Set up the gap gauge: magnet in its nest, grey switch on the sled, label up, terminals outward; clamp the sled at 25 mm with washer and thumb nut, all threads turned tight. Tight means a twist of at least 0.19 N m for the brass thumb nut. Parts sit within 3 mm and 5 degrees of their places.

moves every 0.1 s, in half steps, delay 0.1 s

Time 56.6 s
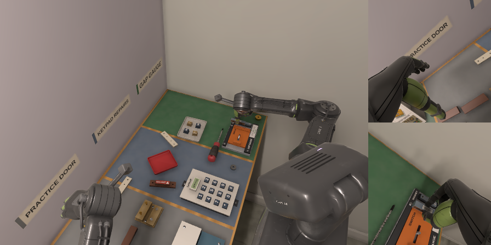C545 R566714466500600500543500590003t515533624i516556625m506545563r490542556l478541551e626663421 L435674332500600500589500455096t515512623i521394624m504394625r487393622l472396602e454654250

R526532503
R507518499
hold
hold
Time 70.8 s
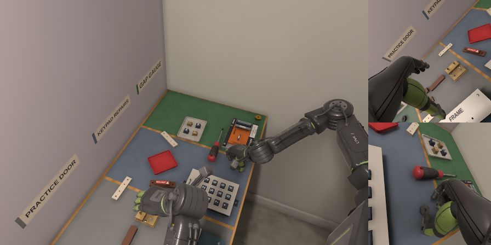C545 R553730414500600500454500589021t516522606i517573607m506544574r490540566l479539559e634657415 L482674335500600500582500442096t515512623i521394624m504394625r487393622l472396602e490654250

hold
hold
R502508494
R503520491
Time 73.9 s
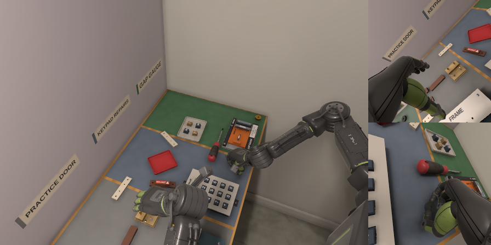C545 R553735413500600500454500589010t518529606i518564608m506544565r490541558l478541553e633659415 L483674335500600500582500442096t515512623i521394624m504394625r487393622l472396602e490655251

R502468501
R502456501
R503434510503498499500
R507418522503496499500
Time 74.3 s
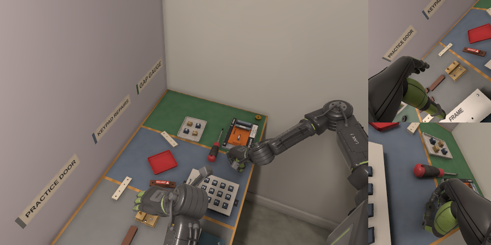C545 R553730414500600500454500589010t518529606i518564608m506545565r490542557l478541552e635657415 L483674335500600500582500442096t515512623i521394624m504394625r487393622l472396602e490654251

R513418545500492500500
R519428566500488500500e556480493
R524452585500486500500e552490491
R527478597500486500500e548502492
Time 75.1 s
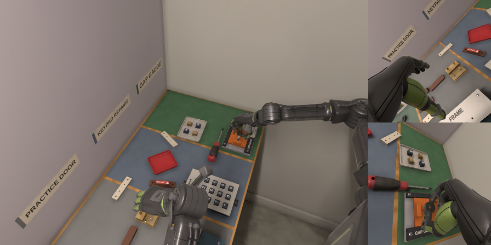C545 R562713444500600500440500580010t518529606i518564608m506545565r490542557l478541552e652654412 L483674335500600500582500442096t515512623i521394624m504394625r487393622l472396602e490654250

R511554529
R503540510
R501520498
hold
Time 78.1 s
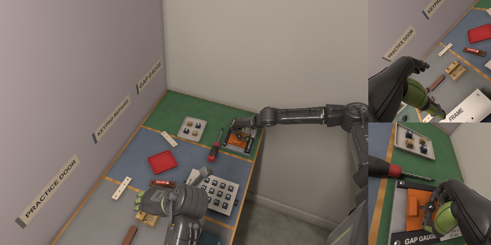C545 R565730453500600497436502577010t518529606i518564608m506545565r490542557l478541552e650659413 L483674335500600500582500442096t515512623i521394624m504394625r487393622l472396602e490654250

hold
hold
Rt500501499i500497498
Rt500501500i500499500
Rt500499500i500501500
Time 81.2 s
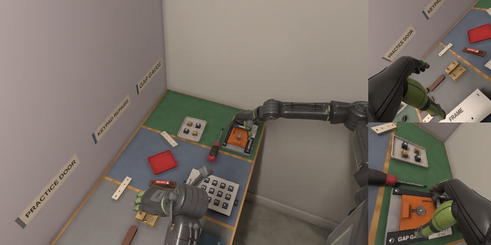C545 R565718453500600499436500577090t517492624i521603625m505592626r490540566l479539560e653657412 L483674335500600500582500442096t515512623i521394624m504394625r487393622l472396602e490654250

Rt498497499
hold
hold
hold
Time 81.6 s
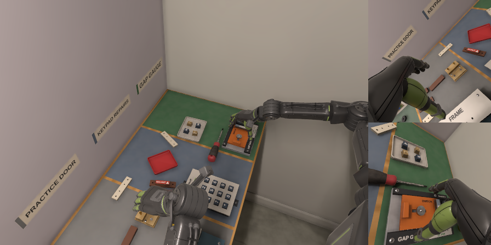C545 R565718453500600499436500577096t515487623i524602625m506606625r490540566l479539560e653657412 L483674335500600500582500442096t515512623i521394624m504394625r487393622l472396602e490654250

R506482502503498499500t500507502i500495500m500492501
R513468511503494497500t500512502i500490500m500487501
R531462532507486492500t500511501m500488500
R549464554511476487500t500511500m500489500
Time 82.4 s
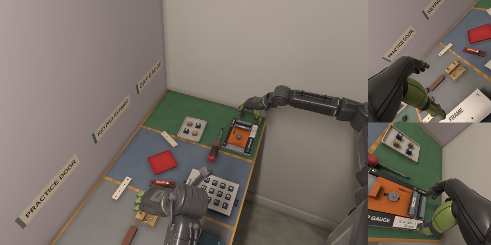C545 R578711468509599512421500561064t515506625i523586626m506585626r490540566l479539560e659657410 L483674335500600500582500442096t515512623i521394624m504394625r487393622l472396602e490654250

R560534562519472490500t500503500i500496500m500495500e506504496
R550550550516476491500t500502500i500497500
R530548530510484495500t500498500m500499500
R513540511505494498500t500504499i500496499m500498499r500500499l500500499
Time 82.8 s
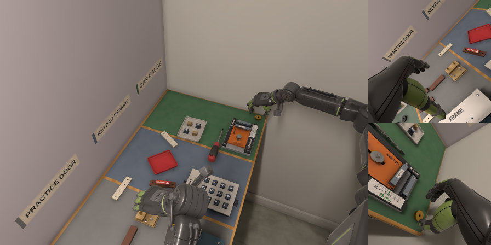C545 R591717483512596526410500544048t515514625i523578626m506577626r490540566l479539560e661658410 L483674335500600500582500442096t515512623i521394624m504394625r487393622l472396602e490654250

R504520501503498499500t500503500i500499500m500500499r500501500
Rt500504500i500498500m500498500r500500499
Rt500501500i500501500m500501500r500500501
Rl500500501
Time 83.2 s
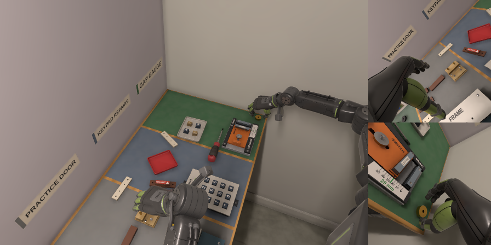C545 R593723485513595528409500541043t515518625i523575625m506576625r490540565l479539559e660659410 L483674335500600500582500442096t515512623i521394624m504394625r487393622l472396602e490654250

R501498496m500501500
R503500499
R506502502
R507504505
R507504505
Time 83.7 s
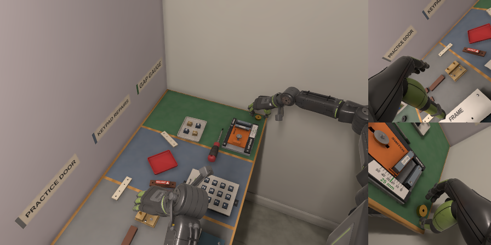C545 R594724485513595528409500541044t515518624i523576625m506577625r490540567l479539560e660660410 L483674335500600500582500442096t515512623i521394624m504394625r487393622l472396602e490654250

R505504504
R502506501
R499508496
R499508496
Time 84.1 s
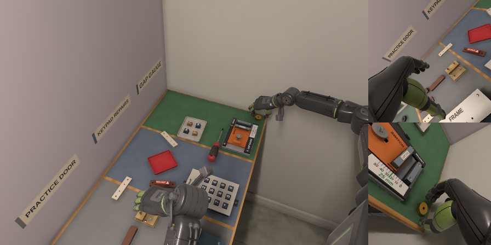C545 R595726487513595528409500541044t515518624i523576625m506577625r490540567l479539560e659660410 L483674335500600500582500442096t515512623i521394624m504394625r487393622l472396602e490654250

R501508496
R501508498
R499508497
R499508496
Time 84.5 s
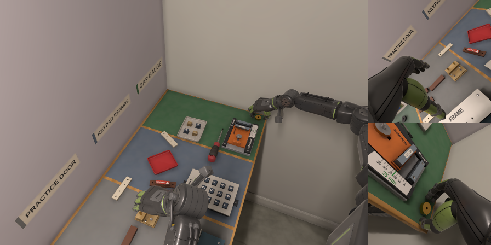C545 R595728486513595528409500541044t515518624i523576625m506577625r490540567l479539560e659661410 L483674335500600500582500442096t515512623i521394624m504394625r487393622l472396602e490654250

R501508496
R501508496
R501496496
hold
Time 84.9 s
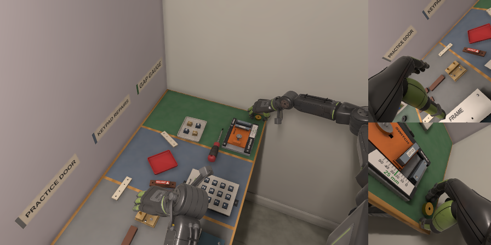C545 R594730486512595528409500541043t515518624i523575625m506577625r490540567l479539560e658661411 L483674335500600500582500442096t515512623i521394624m504394625r487393622l472396602e490654250

hold
hold
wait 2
R501494498t500505500i500496500m500496500
R501492498m500495500
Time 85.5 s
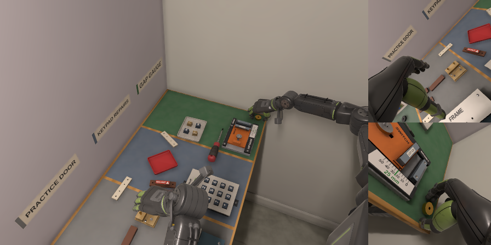C545 R595730486513595528409500541044t515518624i523576625m506577625r490540567l479539560e659661411 L483674335500600500582500442096t515512623i521394624m504394625r487393622l472396602e490654250

Ri500496500
Rt500504500i500496500m500495500
Rt500504500i500496500m500495500
Rt500504500i500496500
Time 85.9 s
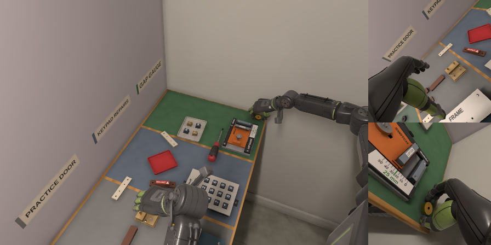C545 R595729486513595528409500541033t515523624i523571625m506571625r490540567l479539560e659661411 L483674335500600500582500442096t515512623i521394624m504394625r487393622l472396602e490654250

Rt500504500i500496500m500495500
R501498498t500504500i500496500m500495500
Rt500499500i500496500m500501500
Ri500496500m500501500
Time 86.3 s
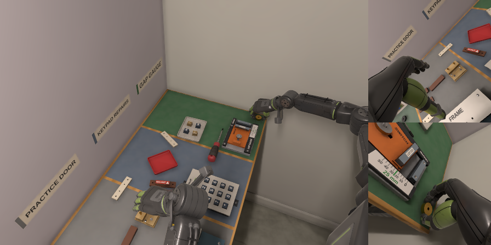C545 R595729486513595528409500541025t516526625i523566625m506567626r490540567l479539560e659661411 L483674335500600500582500442096t515512623i521394624m504394625r487393622l472396602e490654250

Rt500503499i500501500m500498499
Rt500510498i500499499m500495498r500500498l500500498
Rm500495499r500500497l501500497
Rt500506499m500497500
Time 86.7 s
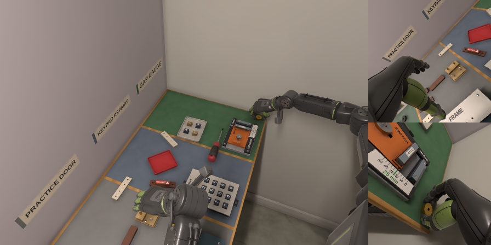C545 R595729487513595528409500541024t515526624i524565625m506566625r490540566l479539560e659661411 L483674335500600500582500442096t515512623i521394624m504394625r487393622l472396602e490654250

R499494496t501507499i500498500m500495499r500500497l501500497
R499484496t501508498i499497499r500500497
R499468496r500500497l500500498
R493444489500498500500m500494498r500500497l500500498
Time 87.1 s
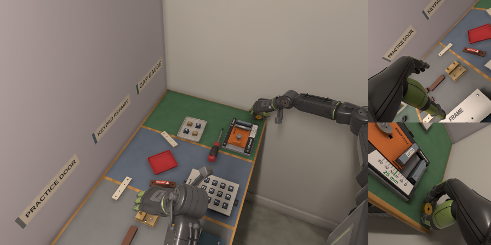C545 R595729486513595528409500541023t516527624i524565625m507566626r490540562l479539556e659661410 L483674335500600500582500442096t515512623i521394624m504394625r487393622l472396602e490654250

R483426477500492500500i500497500r500500497l500501498
R466424458500484500500t500509498l500501498
R450436439500478500500t501511498i500496500m499493498r500501498l500501498
R437458426500472500500t501512497m499493497l500501498
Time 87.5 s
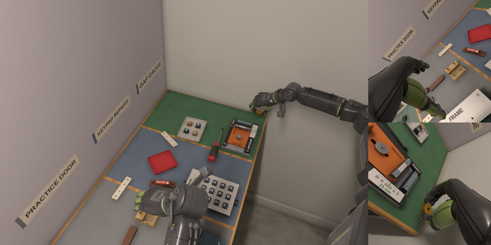C545 R591716482511595529406500535023t516527624i524564625m507566626r491540559l479540553e662659409 L483674335500600500582500442096t515512623i521394624m504394625r487393622l472396602e490654250

R433478420500470500500i499496498r499501498
R430494417500470500500r499501499l500501499
R432504418500470500500e479492505
R436516424500470500500r500502499
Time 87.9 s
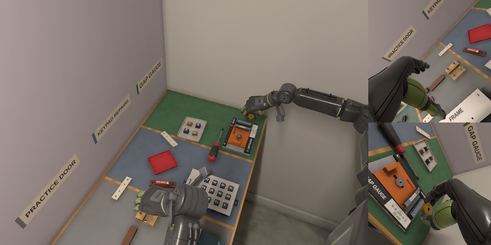C545 R576710466505595531401500515022t516528624i523564625m506566625r490541557l478541551e661658410 L483674335500600500582500442096t515512623i521394624m504394625r487393622l472396602e490654250

R445526435499474502500
R465532455497484501500
R483530477498492499500
R495518490
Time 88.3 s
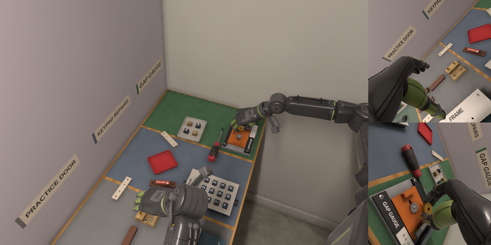C545 R564716453499595531400500497022t516528624i523564625m506566625r490543556l478542551e657658411 L482674335500600500582500442096t515512623i521394624m504394625r487393622l472396602e490654250

hold
hold
hold
R504504495502500501500
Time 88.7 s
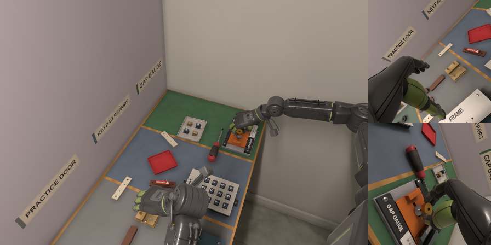C545 R564719452499595530400501496022t516528624i523564625m506566625r490543556l478542551e656658411 L483674335500600500582500442096t515512623i521394624m504394625r487393622l472396602e490654250

R505510493
R503510497502506501500
R498506499502512501500
R498504499502522501500
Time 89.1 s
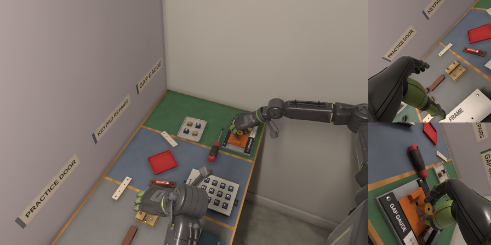C545 R564721452499595531400500497022t516528624i523564625m506566625r490543556l478542551e657659411 L483674335500600500582500442096t515512623i521394624m504394625r487393622l472396602e490654250

R496506499500530500500
R496506499500534500500
R498502499500536500500
R498500499500538500500
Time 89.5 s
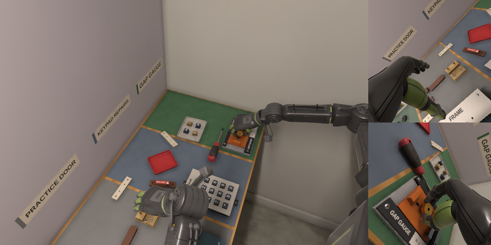C545 R564722452506595531401500517022t516527624i523563624m506565625r490543556l478542551e655659412 L483674335500600500582500442096t515512623i521394624m504394625r487393622l472396602e490654250

R498500499500538500500
R500494500500538500500
R500488500502536501500e477488504
R500488500502522501500e486490503
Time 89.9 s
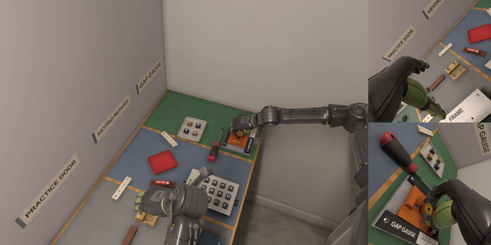C545 R564722452514595528410500543022t515527624i523564624m506565625r490543556l478542551e652659413 L483674335500600500582500442096t515512623i521394624m504394625r487393622l472396602e490654251

R500488500502508501500t499512497i500497500
hold
hold
R501494498t499509498m500495498
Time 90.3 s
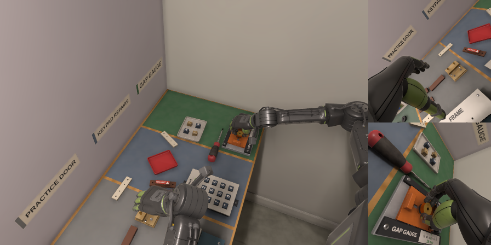C545 R564721452516595527415500552022t517527624i524564625m506565625r490543556l478542551e650658413 L483674335500600500582500442096t515512623i521394624m504394625r487393622l472396602e490654250

R501498498t499503500i500499500m500498500
R501500498t500499500i500501500m500501500
R501502498t500497500i500504500m500503500
R501504498t500495500i500506500m500505500
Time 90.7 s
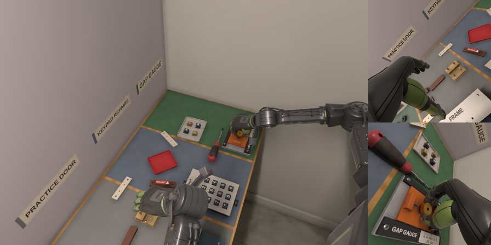C545 R564721452516595527415499552025t517526625i524565625m506566625r490543556l478542551e650658413 L483674335500600500582500442096t515512623i521394624m504394625r487393622l472396602e490654250

R501506498498500499500t499494500i500507500m500507500r500499502l500499501
R500502500490500505500r500498506l501498505
R502498501481500512500t499498500i500503500r500499504l500499504
R503496503476500515500r500499503l500499503
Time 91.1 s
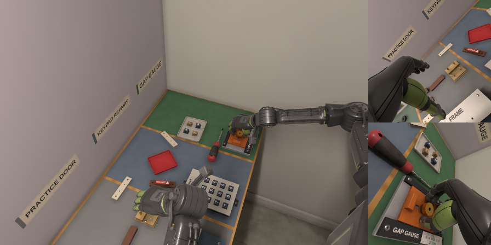C545 R564723453514596522415500552037t516520625i524572625m506573625r490541560l479540554e650658413 L482674335500600500582500442096t515512623i521394624m504394625r487393622l472396602e490654250

R503496503476500515500r500500502l500500502
R501496503476500515500
R503496503477500515500r500500502l501500502
R501496503486500510500r500500502
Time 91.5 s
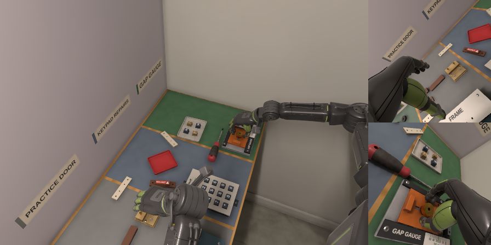C545 R564723453503600504415500552038t515520625i524573625m506573625r490541562l478540557e653659412 L483674335500600500582500442096t515512623i521394624m504394625r487393622l472396602e490654250

Rr500500502l500500502
Rr500500502
hold
R498498495r500499501
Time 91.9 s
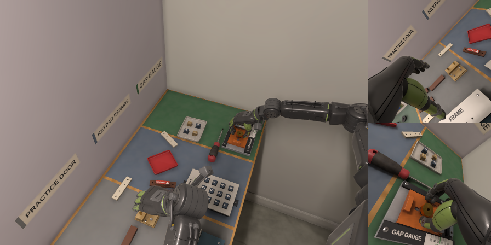C545 R564722453500600500415500552038t515520625i524573625m506573625r490541565l478540559e653659412 L483674335500600500582500442096t515512623i521394624m504394625r487393622l472396602e490654250

R476498489l501499501
R454498487
R447496504
R459496530t500504499
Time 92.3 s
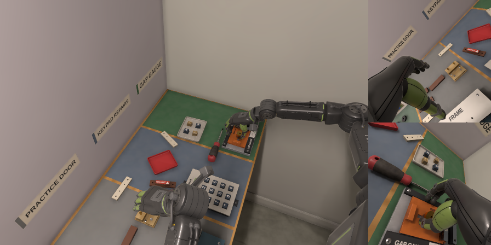C545 R558723452500600500415500552041t516517625i524573625m506573625r490540566l479539560e649659413 L483674335500600500582500442096t515512623i521394624m504394625r487393622l472396602e490654250

R490498545t498505499
R522498546
R547498523t496501500
R557500495t496498500e545494493 Le500502500
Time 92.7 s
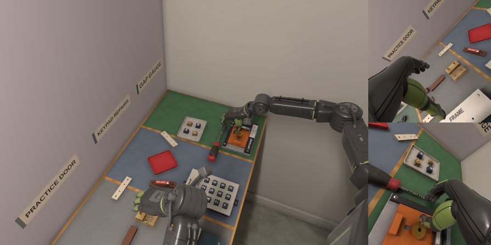C545 R556722461500600500415500552033t516525624i524573625m506573625r490540566l479539560e643660414 L482675335500600500582499442096t515512623i521394624m504394625r487393622l472396602e490654250

R544500467t498494501
R517498447t500492501
R480498448t503493501
R455498467t505497501
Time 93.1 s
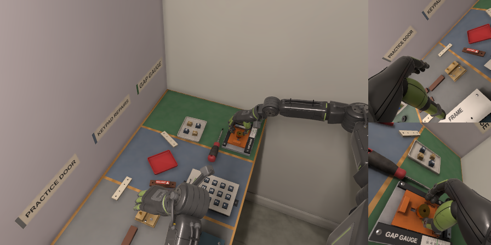C545 R563723455500600500415500553038t510520624i524573625m506573625r490540566l479539560e652659413 L483674335500600500582500442096t515512623i521394624m504394625r487393622l472396602e490654250

R448498498t505501500
R460498528t504505500
R490498545t501506499
R522498546t498506499
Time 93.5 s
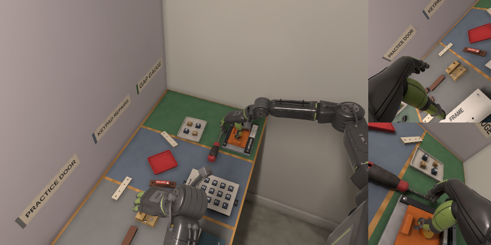C545 R553723456500600500415500552041t519517625i524573625m506573625r490540566l479539560e643659414 L482675335501600500582499443096t515512623i521394624m504394625r487393622l472396602e490655250

R549498524t496503500
R559500496t495499500
R545500465t496494501
R518500445t499491502
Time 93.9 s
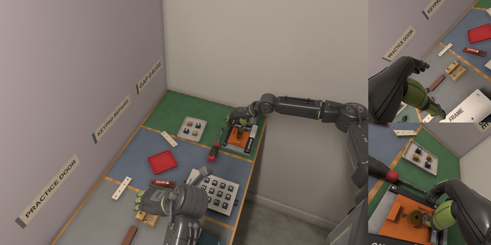C545 R562723460500600500415500553031t514527623i524573625m506573625r490540566l479539560e648660414 L483674335500600500582500442096t515512623i521394624m504394625r487393622l472396602e490654250

R480498448t502492502
R455498465t505495501e468492507 Le500500500
R448498496t506500500
R459498530t505505500
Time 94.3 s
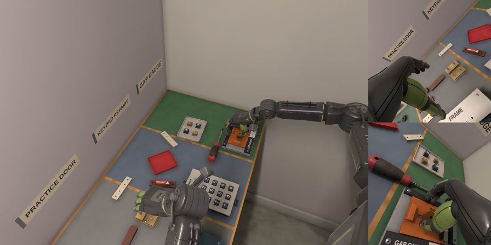C545 R558723452500600500415500552044t514514625i524573625m506573625r490540566l479539560e649659413 L483674335500600500582500442096t515512623i521394624m504394625r487393622l472396602e490654250

R490498545t502507499
R522498544t498506499
R549498524t496503499
R559500496t494499500
